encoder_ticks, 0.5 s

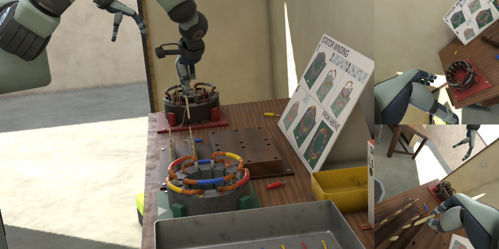R joints 139 21 2 112 -22 -26 -82, 448 -156 200, -1 1 -100, 17 98 0, 1, tips 13 29 104, 13 49 106, 6 36 61, -8 34 54. L joints 169 -12 -20 139 -23 4 -7, 424 235 298, 1 0 -100, -100 0 -1, 81, tips 13 10 103, 18 -89 104, 3 -89 105, -11 -90 102. Torso joints 782. Base. Camera -48 -1507 574, 32 89 -31, 92 -37 -10
3632,2291,2074,3318,1796,1747,1113,1,13,29,104,13,49,106,6,36,61,-8,34,54,3968,1906,1816,3625,1782,2093,1973,81,13,10,103,18,-89,104,3,-89,105,-11,-90,102,782,0,0,2048

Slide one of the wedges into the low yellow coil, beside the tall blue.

3690,2382,1829,3267,1729,1481,811,0,13,30,104,13,47,105,6,36,61,-8,34,54,3967,1906,1816,3625,1782,2093,1974,81,13,10,103,18,-89,104,3,-89,105,-11,-90,102,782,0,0,2048
